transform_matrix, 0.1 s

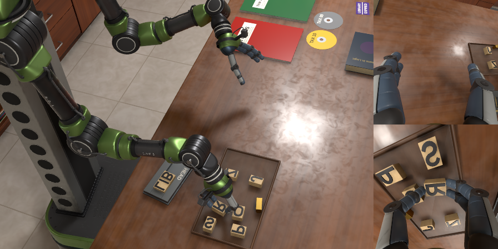R 597 -292 41, 0 0 -100, -92 39 0, 38, tips 0 -28 145, 12 27 146, -12 27 146. L 621 188 165, 67 -28 -68, -27 -96 13, 126, tips 0 75 145, 12 -74 147, -12 -74 147. Base. Camera 783 -1061 1359, -21 62 -76, 97 22 -9
right matrix: -0.389 -0.921 0.005 0.597 -0.921 0.389 0.000 -0.292 -0.001 -0.005 -1.000 0.041; gripper: 0.038; thumb: 0.000 -0.028 0.145; index: 0.012 0.027 0.146; middle: -0.012 0.027 0.146
left matrix: 0.690 -0.266 0.673 0.621 -0.095 -0.955 -0.281 0.188 0.718 0.130 -0.684 0.165; gripper: 0.126; thumb: 0.000 0.075 0.145; index: 0.012 -0.074 0.147; middle: -0.012 -0.074 0.147
base: 0.000 0.000 0.000

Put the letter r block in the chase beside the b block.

right matrix: -0.378 -0.913 0.156 0.585 -0.925 0.379 -0.020 -0.284 -0.041 -0.152 -0.988 0.068; gripper: 0.023; thumb: 0.000 -0.022 0.144; index: 0.012 0.023 0.145; middle: -0.012 0.022 0.145
left matrix: 0.690 -0.266 0.673 0.621 -0.095 -0.955 -0.281 0.187 0.718 0.130 -0.684 0.165
